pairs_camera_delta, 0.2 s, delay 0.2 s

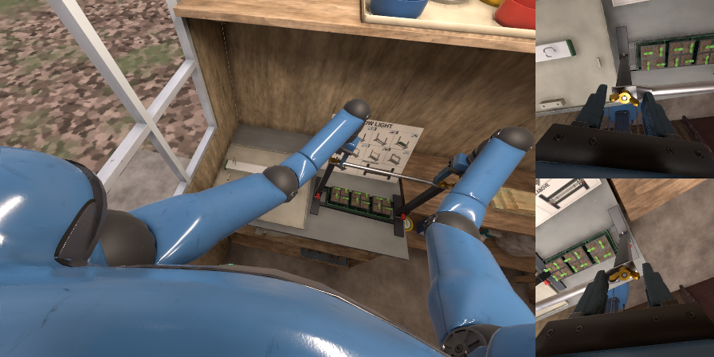R 640 16 722, 0 51 86, 87 43 -25, 52. L 258 -78 778, 0 52 86, 84 46 -28, 52. Base. Camera 952, 0 -51 -86

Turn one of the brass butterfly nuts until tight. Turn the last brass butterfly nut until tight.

R: position x=+0 y=+0 z=-1 rotation rx=-0.1 ry=-23.5 rz=-39.3 | L: position x=+0 y=+0 z=+1 rotation rx=-0.1 ry=-23.7 rz=-39.5
